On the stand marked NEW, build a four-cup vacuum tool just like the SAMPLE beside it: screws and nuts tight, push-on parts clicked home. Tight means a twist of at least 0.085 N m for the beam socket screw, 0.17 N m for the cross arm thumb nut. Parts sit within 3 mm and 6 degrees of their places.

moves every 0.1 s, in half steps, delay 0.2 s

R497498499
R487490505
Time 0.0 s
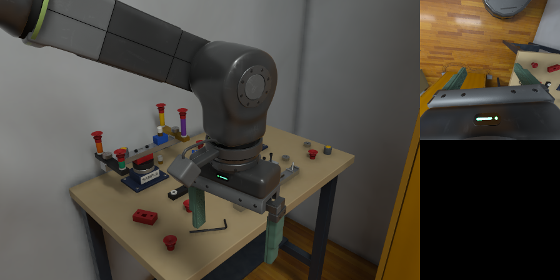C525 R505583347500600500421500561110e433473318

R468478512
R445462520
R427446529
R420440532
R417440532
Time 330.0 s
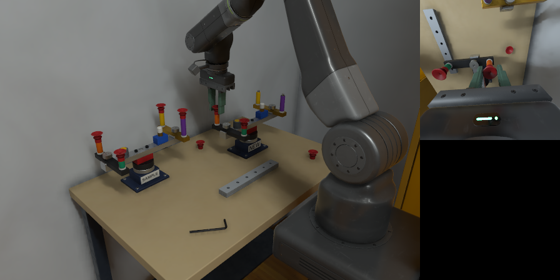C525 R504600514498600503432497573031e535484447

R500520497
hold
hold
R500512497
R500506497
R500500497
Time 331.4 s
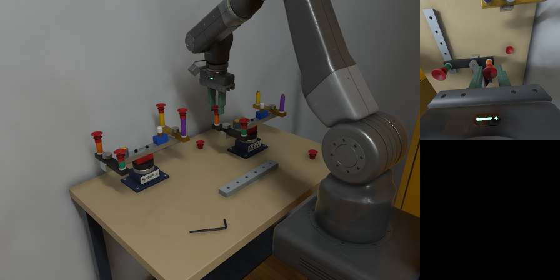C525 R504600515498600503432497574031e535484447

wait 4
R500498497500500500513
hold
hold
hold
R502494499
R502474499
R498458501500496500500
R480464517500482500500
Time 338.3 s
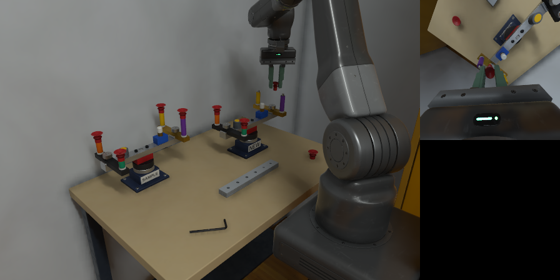C525 R557587538500600500400500504020e558484457

R506518498
R500506497
hold
hold
R498506497
R498514497502500499500
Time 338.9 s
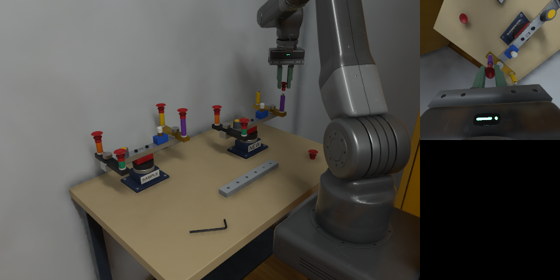C525 R562589539500600500400500504020e561484458

R500516497
R500512497
R500510497
R500512497
R500516497
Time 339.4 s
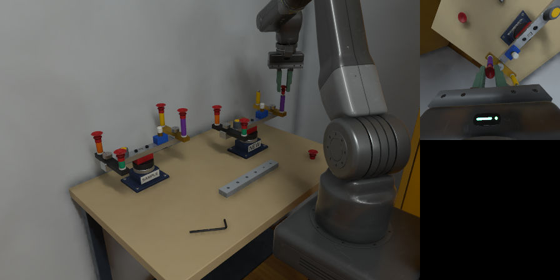C525 R562592539501600501400501504020e560485460

R500522497500502500500
R500526497
R499522498500500500500
hold
R499520498
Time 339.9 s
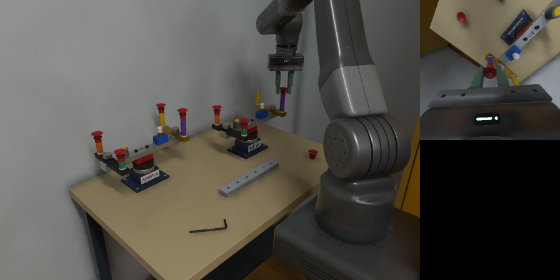C525 R562594539501600501400501504028e560486460

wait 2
R500512497
R500506497
R500500497500500500500
R500496497
R500494497
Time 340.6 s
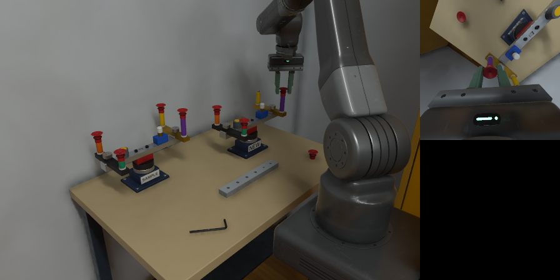C525 R562594539501600502400501504030e560486460

hold
hold
R500498497
hold
hold
hold
R500498497500500500513
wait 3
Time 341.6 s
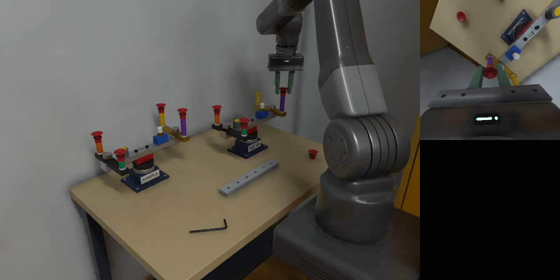C525 R562594539501600502400501504032e560485460

R499488496
R499466496
R506458485
R523476461
R538508440498500501503
